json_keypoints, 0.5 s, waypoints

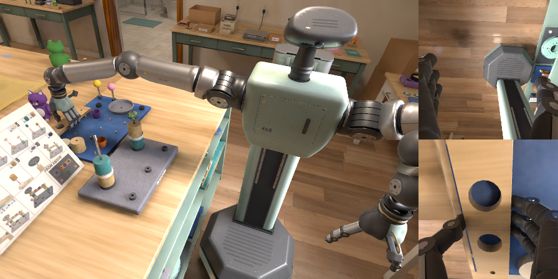R 149 -946 877, 1 -10 -100, -5 99 -10, 53, tips 0 -36 145, 23 34 147, 0 35 147, -23 35 147. L 415 250 1009, 0 0 -100, 0 -100 0, 126, tips 0 76 145, 23 -74 147, 0 -74 147, -23 -74 147. Base. Camera 872 -46 1611, -75 -21 -63, -32 94 7
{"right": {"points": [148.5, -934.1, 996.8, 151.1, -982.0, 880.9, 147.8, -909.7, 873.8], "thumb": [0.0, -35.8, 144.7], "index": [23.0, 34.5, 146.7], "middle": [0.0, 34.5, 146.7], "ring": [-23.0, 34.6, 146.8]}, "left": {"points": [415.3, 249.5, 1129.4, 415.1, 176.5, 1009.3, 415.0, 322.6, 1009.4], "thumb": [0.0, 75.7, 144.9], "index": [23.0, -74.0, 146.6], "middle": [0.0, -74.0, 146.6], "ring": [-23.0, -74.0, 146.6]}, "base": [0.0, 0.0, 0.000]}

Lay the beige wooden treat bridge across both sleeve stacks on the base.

{"right": {"points": [145.8, -916.2, 1045.6, 148.2, -956.8, 929.1, 145.5, -899.5, 923.3], "thumb": [0.0, -7.5, 137.0], "index": [23.0, 18.4, 143.7], "middle": [0.0, 18.5, 143.8], "ring": [-23.0, 17.6, 143.8]}, "left": {"points": [415.4, 249.6, 1129.3, 415.2, 176.6, 1009.3, 415.0, 322.7, 1009.4]}, "base": [0.2, 0.0, 0.000]}
